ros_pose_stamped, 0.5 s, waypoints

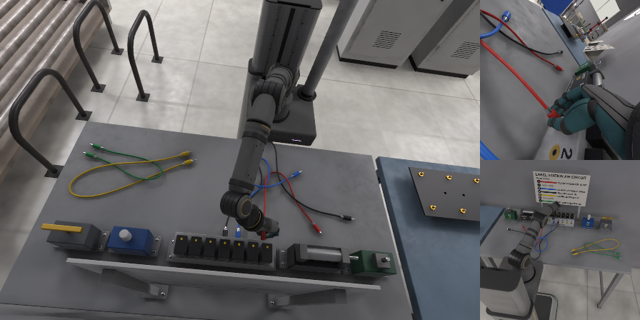R 591 -26 56, 13 0 -99, 2 100 0, 10, tips 14 28 104, 22 50 106, 8 51 105. Base. Camera 804 -171 825, -52 6 -85, -7 99 11
pose: {position: {x: 0.5913, y: -0.0264, z: 0.0559}, orientation: {x: 0.011, y: 0.998, z: 0.000, w: 0.063}}
gripper: {position: 0.0097}
thumb: {thumb_x: 0.0141, thumb_y: 0.0279, thumb_z: 0.1044}
index: {index_x: 0.0220, index_y: 0.0498, index_z: 0.1055}
middle: {middle_x: 0.0079, middle_y: 0.0505, middle_z: 0.1055}
base: {forward: 0.0000, left: 0.0000, turn_left: 0.000}

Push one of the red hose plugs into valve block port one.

pose: {position: {x: 0.6039, y: -0.0314, z: 0.0547}, orientation: {x: 0.011, y: 0.998, z: 0.000, w: 0.065}}
gripper: {position: 0.0000}
thumb: {thumb_x: 0.0169, thumb_y: 0.0568, thumb_z: 0.0912}
index: {index_x: 0.0178, index_y: 0.0352, index_z: 0.0996}
middle: {middle_x: 0.0046, middle_y: 0.0357, middle_z: 0.0984}
base: {forward: 0.0000, left: -0.0002, turn_left: 0.000}
